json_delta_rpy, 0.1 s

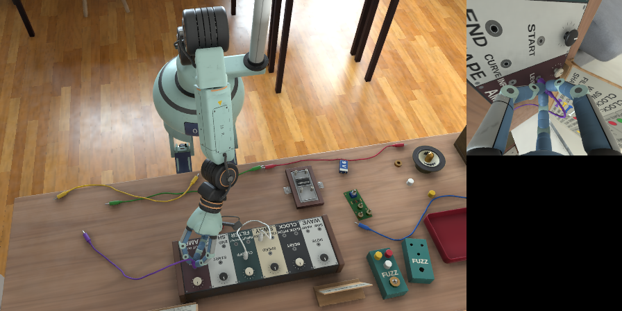R 577 -102 92, 57 -37 -73, 64 -36 68, 4, tips 0 -6 143, 11 5 145, -11 5 145. Base. Camera 1058 -99 1199, -58 12 -80, 18 98 1

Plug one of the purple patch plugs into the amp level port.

{"arm": {"position": {"x": 0.0, "y": 0.0, "z": -3.7}, "grip": 0.00}}
